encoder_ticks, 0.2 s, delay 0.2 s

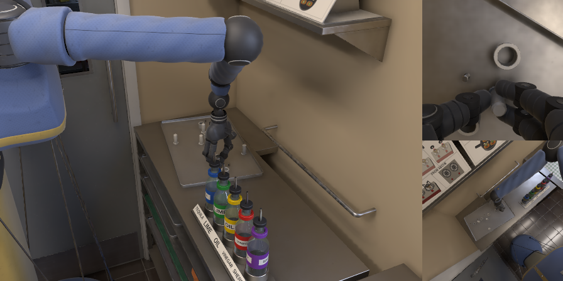R joints 90 21 -122 100 -58 -6 -32, 701 -55 35, 1 0 -100, -94 -33 -1, 3, tips 0 -12 176, 15 12 178, -15 14 178. Torso joints 906. Base. Camera 197 -1327 919, 30 81 -50, 94 -35 0
3073,2283,658,3182,1384,1983,1685,3,0,-12,176,15,12,178,-15,14,178,906,0,0,2048

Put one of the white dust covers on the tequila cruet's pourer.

3081,2287,663,3191,1377,1987,1689,0,0,-5,174,15,6,176,-15,9,176,906,0,0,2048
